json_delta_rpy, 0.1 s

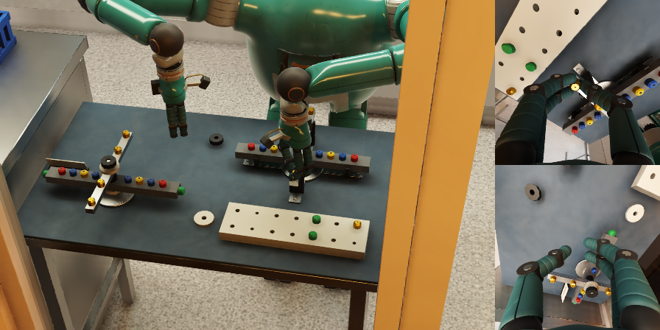R 459 -263 152, 0 0 -100, 94 34 0, 18, tips 0 -18 145, 12 17 146, -12 18 147. L 508 14 98, 0 0 -100, -75 -66 0, 5, tips 0 11 145, 12 -10 146, -12 -13 146. Base. Camera 1830 212 1303, -73 -17 -66, -19 98 -4

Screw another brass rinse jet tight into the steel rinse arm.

{"left": {"position": {"x": 0.4, "y": 0.2, "z": 0.1}, "rotation": {"roll": -0.2, "pitch": -0.2, "yaw": -11.5}, "grip": 0.00}}
